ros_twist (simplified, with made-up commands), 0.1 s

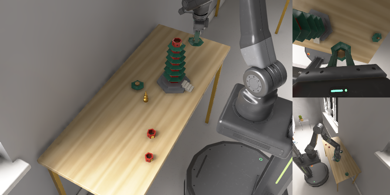R 427 -271 893, 0 0 -100, 36 -93 0, 25. Base. Camera 59 966 1852, 31 -60 -74, -89 -47 0

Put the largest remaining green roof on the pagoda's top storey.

twist: {linear: {x: 0.033, y: 0.120, z: 0.196}, angular: {x: -0.01, y: 0.00, z: 0.16}}
gripper: {position: 0.017}
cmd_vel: {linear: {x: 0.000, y: 0.000}, angular: {z: 0.00}}
